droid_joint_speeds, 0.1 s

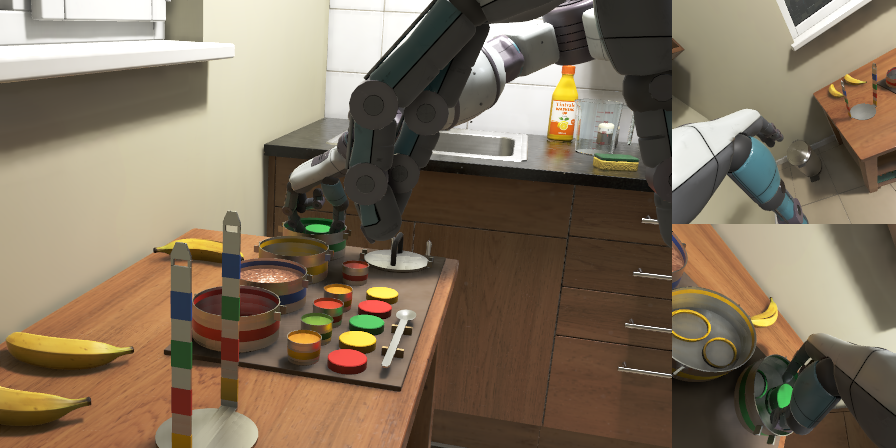R joints 127 71 -119 106 40 -58 58, 727 -522 60, -4 -33 -94, 99 -14 1, 30, tips 20 23 153, 23 91 154, 9 55 79. L joints 109 106 -60 130 88 -69 28, 502 499 363, 0 0 -100, -100 0 0, 119, tips 22 14 152, 30 -130 154, 6 -130 154. Torso joints 392. Base. Camera 564 862 447, 9 -96 -26, -99 -10 5

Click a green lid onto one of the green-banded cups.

[0.08, 0.04, 0.08, 0.08, 0.11, -0.13, -0.10, 0.73, 0.010, 0.008, 0.000, 0.000, 0.000, 0.000, 0.000, -0.015, 0.023, 0.00, 0.00, 0.00, 0.00, 0.00, 0.00, 0.00, 0.00, 0.000, 0.000, 0.000, 0.000, 0.000, 0.000, 0.000, 0.000, 0.000, 0.000, 0.000, 0.000, 0.00]
